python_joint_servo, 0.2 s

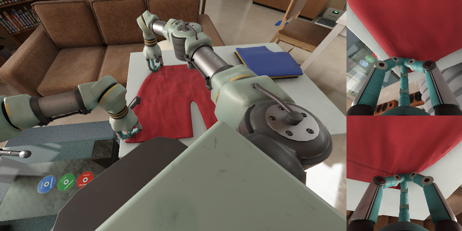R joints 84 29 -98 29 -113 98 109, 637 -416 15, -1 0 -100, 76 65 -1, 0, tips 0 -6 143, 5 3 143, -5 3 143. L joints 87 0 -102 100 -123 93 -57, 378 -98 18, 1 0 -100, -64 -77 -1, 0, tips 0 6 143, 5 -3 143, -5 -3 143. Torso joints 253. Base. Head -41 56. Camera 66 -63 531, 42 -36 -83, -66 -75 -1
right.servo_j([1.471, 0.515, -1.707, 0.505, -1.980, 1.702, 1.906])
right.gripper.move(0.000)
right.move_thumb(0.000, -0.006, 0.143)
right.move_index(0.005, 0.003, 0.143)
right.move_middle(-0.005, 0.003, 0.143)
left.servo_j([1.527, -0.005, -1.781, 1.746, -2.141, 1.630, -0.988])
left.gripper.move(0.000)
left.move_thumb(0.000, 0.006, 0.143)
left.move_index(0.005, -0.003, 0.143)
left.move_middle(-0.005, -0.003, 0.143)
torso.move(0.253)
base.move(0.000, 0.000, 0.000)
head.move(-0.722, 0.978)

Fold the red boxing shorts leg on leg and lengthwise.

right.servo_j([1.489, 0.533, -1.713, 0.544, -1.986, 1.716, 1.920])
right.gripper.move(0.032)
right.move_thumb(0.000, 0.017, 0.126)
right.move_index(-0.024, -0.014, 0.115)
right.move_middle(0.024, -0.014, 0.115)
left.servo_j([1.548, -0.005, -1.767, 1.755, -2.126, 1.644, -0.988])
left.gripper.move(0.032)
left.move_thumb(0.000, -0.017, 0.127)
left.move_index(-0.024, 0.014, 0.116)
left.move_middle(0.024, 0.014, 0.116)
